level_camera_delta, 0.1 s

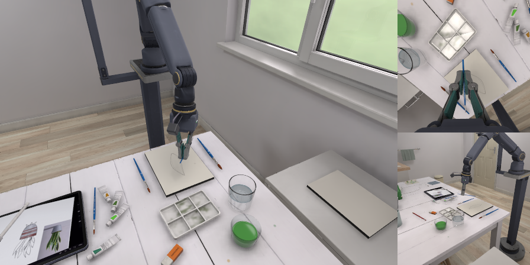R -42 449 531, -3 98 -17, -98 0 21, 2. Camera 600, 0 57 82, 100 -1 0

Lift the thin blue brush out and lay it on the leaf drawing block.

R477538528511500498498
